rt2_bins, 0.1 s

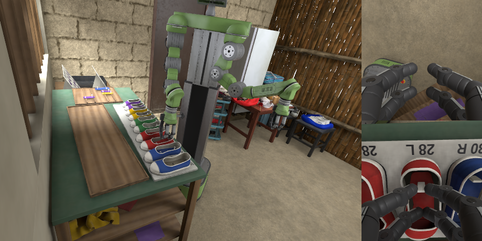R 555 5 850, 8 -6 -100, 64 77 0, 7, tips 19 -12 146, 18 11 146, -18 7 146, -18 -5 147. L 200 565 930, 0 0 -100, 96 27 0, 12, tips 18 15 147, 18 -14 147, -18 -14 147, -18 14 147. Base. Camera 1420 351 1420, -85 -27 -44, -36 92 13

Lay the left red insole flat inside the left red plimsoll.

0 128 128 127 128 128 128 236 128 126 128 128 129 128 128 129 128 128 126 129 128 128 128 128 128 128 229 128 128 128 128 128 128 128 128 128 128 128 128 128 128 128
